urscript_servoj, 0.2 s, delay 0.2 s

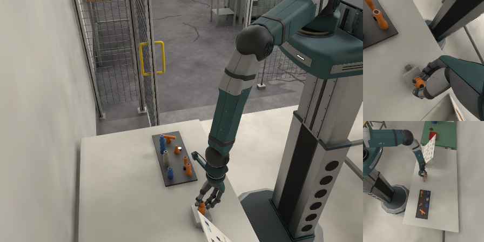R joints -30 93 73 14 -167, 495 226 840, 58 18 -80, -76 -23 -61, 35, tips 15 20 125, 21 70 125, 4 69 126. Torso joints 980. Camera 707 887 1740, -16 -78 -60, -98 22 -2
servoj([-0.5245, 1.6186, 1.2805, 0.2363, -2.9096])
rq_move(162)
set_thumb([0.015, 0.020, 0.125])
set_index([0.021, 0.070, 0.125])
set_middle([0.004, 0.069, 0.126])
set_torso([0.980])

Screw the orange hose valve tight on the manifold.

servoj([-0.5239, 1.6378, 1.2493, 0.2512, -2.9084])
rq_move(175)
set_thumb([0.015, 0.019, 0.125])
set_index([0.021, 0.062, 0.125])
set_middle([0.004, 0.067, 0.125])
